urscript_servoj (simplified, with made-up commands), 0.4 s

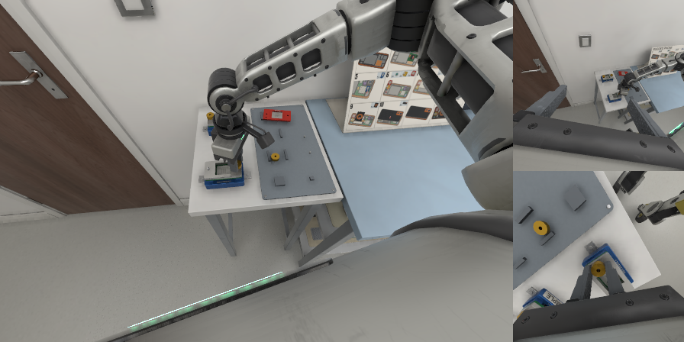R joints 98 21 -117 101 -87 65 -157, 407 -58 926, 0 0 -100, -82 57 0, 24. L joints 39 110 32 118 -45 82 12, 259 258 1410, 71 -40 -58, -55 -83 -10, 110. Torso joints 468. Base. Head -17 56. Camera 108 -21 1329, 53 -17 -83, -30 -95 0
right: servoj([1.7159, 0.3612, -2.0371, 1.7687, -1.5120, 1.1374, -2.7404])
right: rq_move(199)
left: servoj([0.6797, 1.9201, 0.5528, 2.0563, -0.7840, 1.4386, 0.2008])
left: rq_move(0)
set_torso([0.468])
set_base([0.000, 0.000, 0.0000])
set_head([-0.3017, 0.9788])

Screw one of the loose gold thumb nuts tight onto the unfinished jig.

right: servoj([1.7149, 0.3604, -2.0429, 1.7695, -1.5158, 1.1318, -2.2028])
right: rq_move(255)
left: servoj([0.6847, 1.9135, 0.5504, 2.0642, -0.7880, 1.4393, 0.2057])
set_torso([0.470])
set_base([0.000, 0.000, -0.0002])
